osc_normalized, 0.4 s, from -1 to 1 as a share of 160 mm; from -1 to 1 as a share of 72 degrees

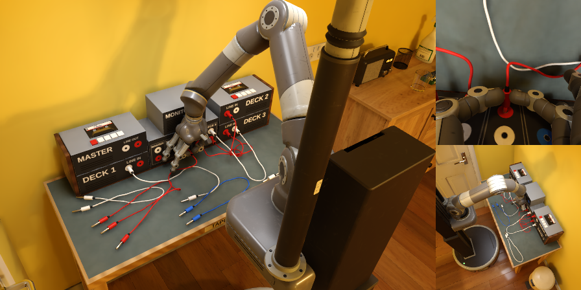R 599 8 47, 12 1 -99, -5 100 1, 6, tips 0 -18 159, 30 94 177, 0 11 161, -30 95 176. Camera -363 570 996, 63 -45 -63, -55 -83 4

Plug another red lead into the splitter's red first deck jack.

[-0.019, 0.005, -0.002, 0.001, -0.041, 0.026, 0.76, 0.000, -0.034, -0.006, 0.000, 0.072, -0.036, 0.000, 0.059, -0.010, 0.000, 0.075, -0.037]
